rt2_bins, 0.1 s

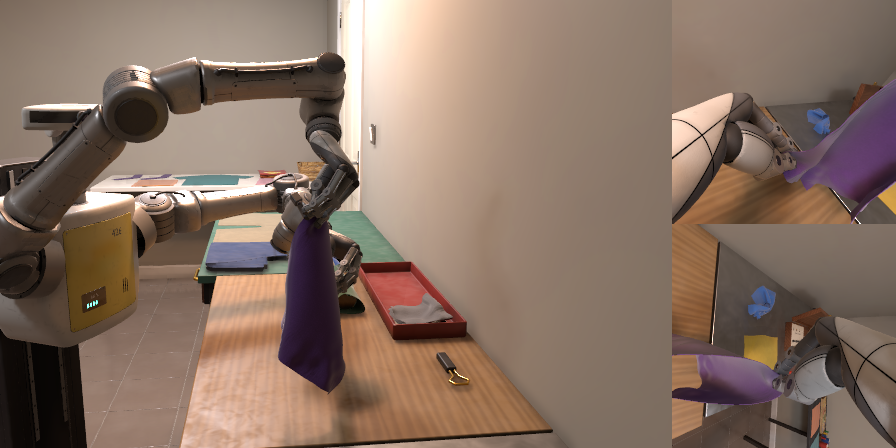R 644 -89 364, -33 -52 -79, 92 -36 -15, 0, tips 18 49 133, 26 57 136, 3 48 134, -12 51 131. L 635 47 204, 9 -83 -56, -99 -10 0, 0, tips 18 -45 135, 26 -55 136, 9 -52 136, -11 -52 132. Base. Camera 997 -1060 571, -30 93 -21, 95 31 1

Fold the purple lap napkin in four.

0 127 126 125 135 123 130 255 128 128 128 128 128 128 128 128 128 128 128 128 127 133 131 136 129 126 255 128 128 128 128 128 128 128 128 128 128 128 128 128 128 128
